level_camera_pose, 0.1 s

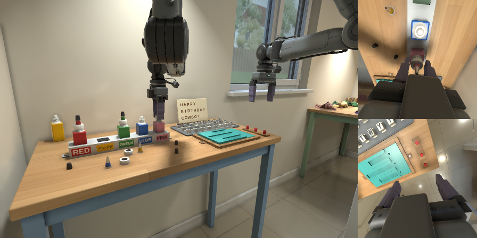R 387 88 840, 0 100 0, 95 0 31, 94. L -84 159 756, 0 100 0, -43 0 90, 39. Base. Camera 269, 0 22 98, 100 -2 0
R597522460500600500595500531094 L479540439500600500457500590039 B500500500

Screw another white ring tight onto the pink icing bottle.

L479540439500600500454500589039
